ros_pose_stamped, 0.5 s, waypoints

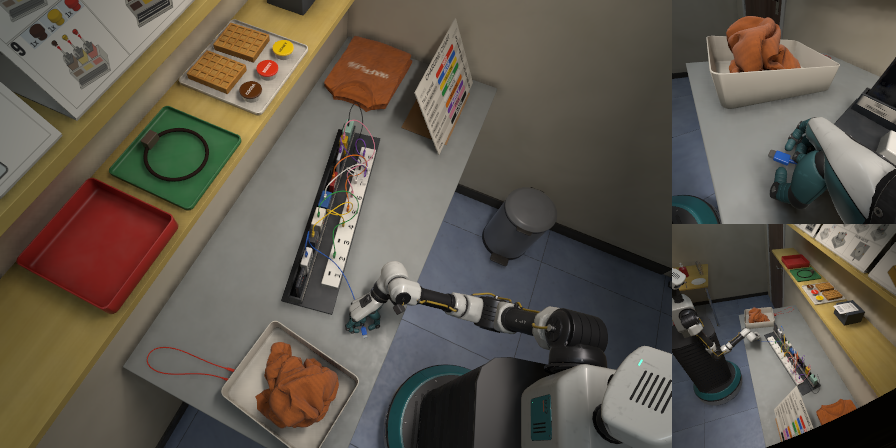R 466 -196 -3, -18 42 -89, 92 40 0, 15, tips 17 26 106, 17 69 107, 6 44 74, -9 41 66, -21 40 59. Base. Camera 518 130 1352, 7 -45 -89, -98 -19 2
pose: {position: {x: 0.4659, y: -0.1963, z: -0.0033}, orientation: {x: -0.533, y: -0.812, z: -0.130, w: 0.196}}
gripper: {position: 0.0150}
thumb: {thumb_x: 0.0171, thumb_y: 0.0261, thumb_z: 0.1062}
index: {index_x: 0.0174, index_y: 0.0685, index_z: 0.1072}
middle: {middle_x: 0.0063, middle_y: 0.0437, middle_z: 0.0741}
ring: {ring_x: -0.0095, ring_y: 0.0405, ring_z: 0.0659}
little: {little_x: -0.0208, little_y: 0.0395, little_z: 0.0591}
base: {forward: 0.0000, left: 0.0000, turn_left: 0.000}

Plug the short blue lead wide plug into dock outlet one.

pose: {position: {x: 0.4654, y: -0.1967, z: -0.0057}, orientation: {x: -0.534, y: -0.812, z: -0.131, w: 0.196}}
gripper: {position: 0.0084}
thumb: {thumb_x: 0.0177, thumb_y: 0.0303, thumb_z: 0.1068}
index: {index_x: 0.0174, index_y: 0.0629, index_z: 0.1073}
middle: {middle_x: 0.0055, middle_y: 0.0437, middle_z: 0.0743}
ring: {ring_x: -0.0095, ring_y: 0.0406, ring_z: 0.0654}
little: {little_x: -0.0212, little_y: 0.0395, little_z: 0.0586}
base: {forward: 0.0000, left: 0.0001, turn_left: -0.001}
